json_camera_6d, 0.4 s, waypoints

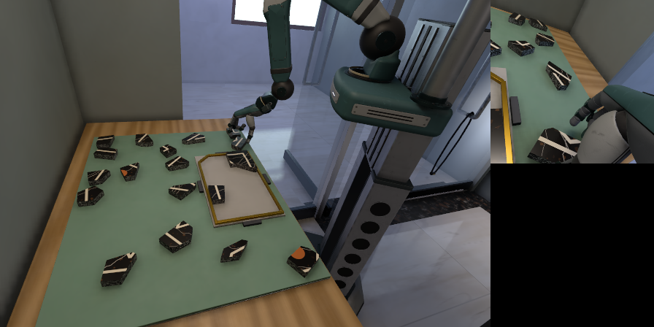R -22 -101 969, -21 90 39, -87 -35 35, 38, tips 15 10 124, 15 84 125, 6 43 74. Base. Camera 515, 11 -82 -56
{"arm": {"position": [-0.022, -0.101, 0.969], "rotation": [-0.452, 0.261, -0.853, -0.868, -0.351, 0.352], "gripper": 0.038, "thumb": [0.015, 0.010, 0.124], "index": [0.015, 0.084, 0.125], "middle": [0.006, 0.043, 0.074]}, "base": [0.000, 0.000, 0.000]}

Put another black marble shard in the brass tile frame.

{"arm": {"position": [-0.022, -0.101, 0.974], "rotation": [-0.465, 0.249, -0.850, -0.860, -0.356, 0.366], "gripper": 0.039, "thumb": [0.015, 0.010, 0.124], "index": [0.015, 0.084, 0.125], "middle": [0.006, 0.043, 0.074]}, "base": [0.000, 0.000, 0.000]}
